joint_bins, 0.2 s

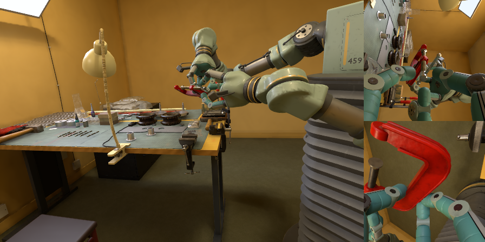R joints 34 59 -3 116 -134 118 -17, 467 -344 225, 40 42 -81, -87 -10 -48, 13, tips 0 -33 146, 4 1 146, -6 1 146. L joints 47 0 -44 85 -104 49 -26, 521 -235 255, 9 -100 0, 54 5 84, 26, tips 0 21 147, 19 -11 147, -18 -10 147. Torso joints 308. Camera 893 266 318, -47 -85 -24, -86 50 -8

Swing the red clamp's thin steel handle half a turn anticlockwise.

128 128 128 128 128 128 128 57 128 128 128 128 128 128 128 128 128 129 126 127 126 128 127 128 29 128 125 128 126 129 128 131 129 128 128
